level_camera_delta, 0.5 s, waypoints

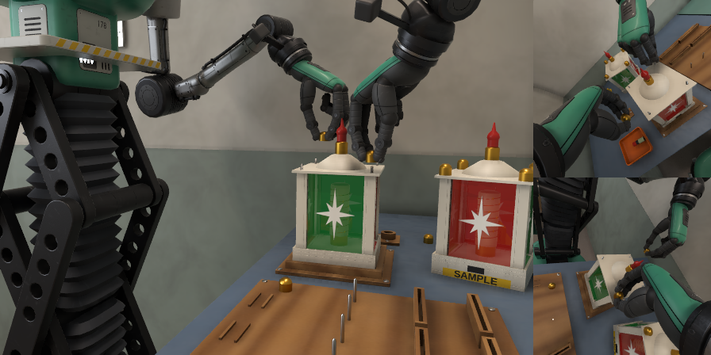R 151 41 608, -1 100 0, -43 0 90, 8, tips 15 35 124, 24 58 125, 6 58 125, -10 43 55, -22 42 51. L 104 19 784, 1 100 0, -90 1 45, 9, tips 16 -35 124, 24 -59 125, 6 -57 125, -10 -43 56, -22 -42 51. Base. Camera 1028, 0 13 99, 100 0 0

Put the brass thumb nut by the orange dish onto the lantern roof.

R500500500500500500492t502514496i498492497m500494497r500500500l500500500 L482507463500500500491t501486495i499507497m500508496r500500500l500500500 B500500500
